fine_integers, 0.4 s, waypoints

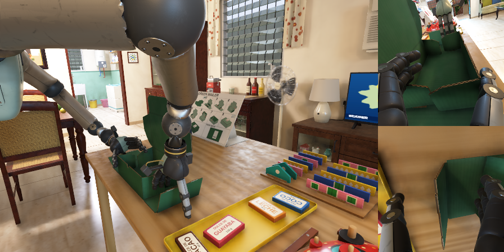R 435 -245 49, -1 17 -99, -1 99 17, 126, tips 0 -76 145, 23 73 146, 0 72 147, -23 70 147. L 438 87 82, 12 -99 -11, -94 -8 -32, 103, tips 0 80 143, 23 -42 147, 0 -41 146, -23 -57 145. Base. Camera 151 -751 411, 55 80 -25, 82 -58 -4
43471,-24527,4859,124,-31247,-2684,12610,0,-7624,14484,2303,7342,14642,0,7211,14685,-2303,6983,14682,43793,8674,8183,12155,-14984,14562,10296,0,7962,14329,2303,-4247,14652,0,-4104,14645,-2303,-5708,14535,0,0,0

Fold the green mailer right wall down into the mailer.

43647,-24354,4473,119,-31109,-3476,11744,0,-7025,14526,2303,6683,14667,0,6357,14680,-2303,6365,14681,43638,8942,7187,12512,-14572,14165,9969,0,7597,14510,2303,-4284,14654,0,-4061,14647,-2303,-4347,14685,-2,0,2
